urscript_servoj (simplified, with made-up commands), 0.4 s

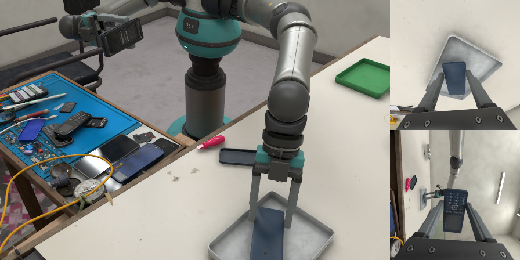R joints 55 39 -49 104 -32 44 -158, 391 61 267, -8 98 16, 3 -16 99, 55. L joints -67 127 34 39 127 -61 4, 501 565 70, 27 15 -95, -46 89 1, 55. Torso joints 26. Camera 912 733 606, -60 -52 -61, -65 76 0
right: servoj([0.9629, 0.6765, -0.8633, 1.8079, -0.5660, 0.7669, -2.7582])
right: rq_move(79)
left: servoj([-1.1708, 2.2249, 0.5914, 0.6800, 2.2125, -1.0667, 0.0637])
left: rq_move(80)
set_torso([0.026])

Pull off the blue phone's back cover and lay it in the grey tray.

right: servoj([0.9616, 0.6761, -0.8624, 1.8073, -0.5655, 0.7675, -2.7601])
right: rq_move(110)
left: servoj([-1.1564, 2.2905, 0.3255, 0.6885, 2.4854, -0.9667, -0.0039])
left: rq_move(86)
